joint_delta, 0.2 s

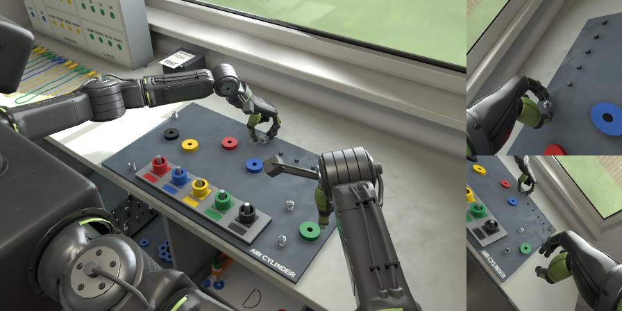R joints 107 86 -97 125 84 -63 21, 409 -321 158, -1 0 -100, 94 34 -2, 27, tips 15 26 124, 24 68 125, 6 68 125, -10 41 66, -21 39 60. L joints 76 5 -74 45 64 -54 10, 676 -6 32, -1 0 -100, -87 50 1, 31, tips 15 -24 124, 24 -69 125, 6 -70 125, -10 -40 66, -22 -39 60. Torso joints 398. Base. Camera -62 -485 709, 59 48 -65, 61 -79 -2

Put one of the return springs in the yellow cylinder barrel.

R500500500500500500500501t500500500i501500500m500500500r500500500l500500500 L496497500493498506497501t500500500i500500500m500500500r500499499l500500500 B500500500
